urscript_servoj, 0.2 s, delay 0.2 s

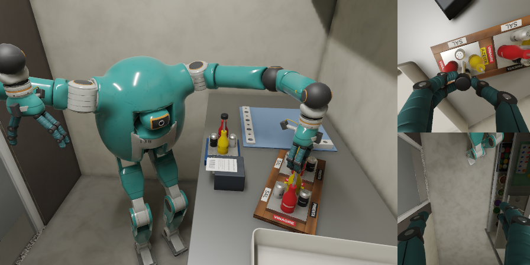R joints 116 126 -59 130 127 -107 -22, 271 -387 286, 0 0 -100, 50 87 0, 126, tips 0 -75 146, 12 74 147, -12 74 147. L joints 107 63 -64 66 -87 102 134, 615 302 181, 0 0 -100, -27 96 0, 20, tips 0 19 145, 12 -18 147, -12 -18 146. Torso joints 409. Base. Camera 1045 -288 707, -75 41 -53, 48 88 0
servoj([2.0280, 2.1943, -1.0272, 2.2616, 2.2094, -1.8759, -0.3793]) # right
rq_move(0) # right
set_thumb([0.000, -0.075, 0.146]) # right
set_index([0.012, 0.074, 0.147]) # right
set_middle([-0.012, 0.074, 0.147]) # right
servoj([1.8756, 1.1042, -1.1251, 1.1584, -1.5266, 1.7722, 2.3328]) # left
rq_move(214) # left
set_thumb([0.000, 0.019, 0.145]) # left
set_index([0.012, -0.018, 0.147]) # left
set_middle([-0.012, -0.018, 0.146]) # left
set_torso([0.409])
set_base([0.000, 0.000, 0.0000])

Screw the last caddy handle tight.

servoj([2.0276, 2.1930, -1.0273, 2.2607, 2.2088, -1.8759, -0.3790]) # right
servoj([1.8703, 1.0979, -1.1189, 1.1522, -1.5337, 1.7725, 1.8795]) # left
rq_move(244) # left
set_thumb([0.000, 0.000, 0.137]) # left
set_index([0.012, -0.004, 0.141]) # left
set_middle([-0.012, -0.004, 0.141]) # left
set_base([0.000, 0.000, 0.0001])
